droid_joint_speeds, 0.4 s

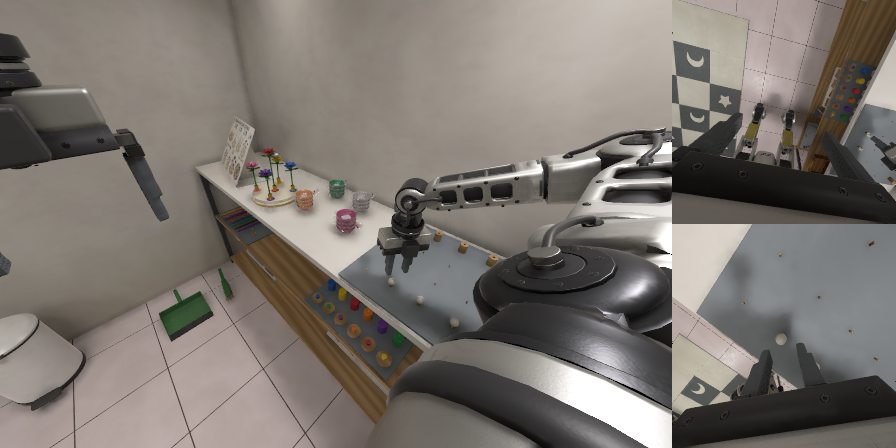R joints 53 102 -74 117 -93 68 50, 279 -461 80, 0 0 -100, -56 -83 0, 34. L joints 125 9 -95 80 124 -97 71, 403 -14 370, 0 0 -100, 0 -100 0, 110. Torso joints 413. Base. Head -45 35. Camera 102 -62 503, 58 -58 -57, -71 -71 0

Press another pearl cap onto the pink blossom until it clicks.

[-0.02, -0.02, -0.02, -0.01, -0.03, -0.04, 0.02, 0.69, 0.00, 0.00, 0.00, 0.00, 0.00, 0.00, 0.00, 0.00, 0.000, 0.000, 0.000, 0.000, 0.00, 0.00]
